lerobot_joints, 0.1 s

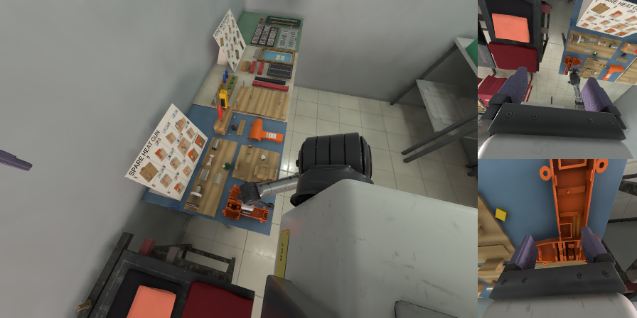R joints -31 25 -18 126 11 -89 24, 177 -233 925, -1 0 -100, -8 100 0, 76. L joints 121 10 -95 77 120 -97 68, 506 -21 1521, 0 0 -100, 0 -100 0, 94. Torso joints 588. Base. Head -75 63. Camera 176 -61 1717, 12 -44 -89, -97 -26 0
{"right_j1.pos": -30.7, "right_j2.pos": 25.1, "right_j3.pos": -18.3, "right_j4.pos": 126.4, "right_j5.pos": 10.8, "right_j6.pos": -89.1, "right_j7.pos": 24.3, "right_grip.pos": 81, "left_j1.pos": 121.3, "left_j2.pos": 9.8, "left_j3.pos": -95.0, "left_j4.pos": 77.4, "left_j5.pos": 120.1, "left_j6.pos": -97.2, "left_j7.pos": 68.2, "left_grip.pos": 100, "t1.pos": 588.1, "forward.pos": 0.0, "left.pos": 0.0, "turn_left.pos": 0.0, "pan.pos": -75.0, "tilt.pos": 62.8}

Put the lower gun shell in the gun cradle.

{"right_j1.pos": -29.8, "right_j2.pos": 21.7, "right_j3.pos": -20.0, "right_j4.pos": 125.9, "right_j5.pos": 7.7, "right_j6.pos": -90.7, "right_j7.pos": 26.9, "right_grip.pos": 81, "left_j1.pos": 121.3, "left_j2.pos": 9.8, "left_j3.pos": -95.0, "left_j4.pos": 77.5, "left_j5.pos": 120.1, "left_j6.pos": -97.1, "left_j7.pos": 68.3, "left_grip.pos": 100, "t1.pos": 588.1, "forward.pos": -0.2, "left.pos": 0.0, "turn_left.pos": 0.0, "pan.pos": -74.9, "tilt.pos": 62.7}
